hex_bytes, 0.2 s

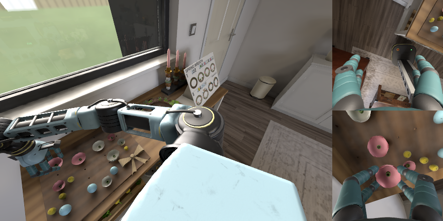R -465 490 177, 0 100 1, 35 1 -94, 36, tips 19 -26 131, 19 27 131, -19 29 131, -19 -25 131. L -388 298 -248, 0 100 0, 39 0 92, 112, tips 19 66 131, 19 -66 131, -19 -66 131, -19 66 131. Base. Head -67 45. Camera 580, 0 71 70, 100 0 0

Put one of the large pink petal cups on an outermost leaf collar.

8FF7A87BC800805872CF58008008008008008008008008008008008008017FB802800800800000800800800800800800800800800800800800800800800800800
